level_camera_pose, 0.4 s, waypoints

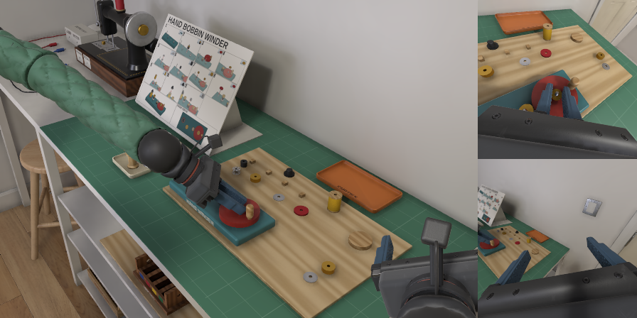R 249 416 456, 34 17 92, 87 -43 -25, 110. L 5 655 829, 78 63 -4, -5 0 -100, 20. Camera 716, 0 54 84, 100 -1 0
R562604364534517592587457475110 L501664457578563496495500400020

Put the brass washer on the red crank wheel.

L501664457577563496495500400034
